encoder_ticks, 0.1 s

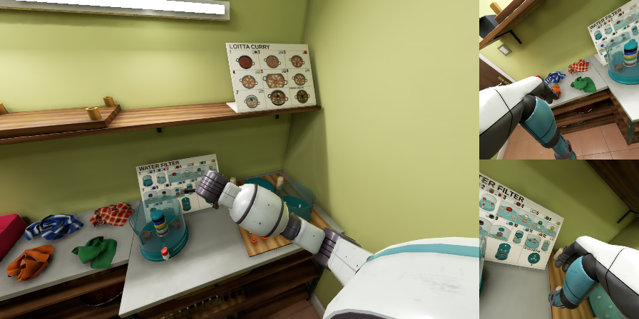R joints 36 36 -30 118 2 -103 66, 657 -285 210, 14 -9 -99, 78 -61 17, 56, tips 21 19 153, 34 96 155, 9 96 155. L joints 22 64 -8 129 50 -81 38, 550 372 286, 0 0 -100, -100 0 0, 119, tips 21 13 152, 30 -130 154, 6 -130 154. Torso joints 558. Base. Head -33 31. Camera 118 -49 761, 72 -47 -52, -55 -84 0
2460,2460,1705,3394,2070,875,2803,56,21,19,153,34,96,155,9,96,155,2294,2775,1960,3515,2612,1128,2483,119,21,13,152,30,-130,154,6,-130,154,558,0,0,2048,1671,2401

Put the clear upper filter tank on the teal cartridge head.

2433,2475,1727,3389,2012,803,2879,56,21,19,153,34,96,155,9,97,155,2295,2775,1959,3515,2612,1126,2483,119,21,13,152,30,-130,154,6,-130,154,558,0,0,2048,1671,2401
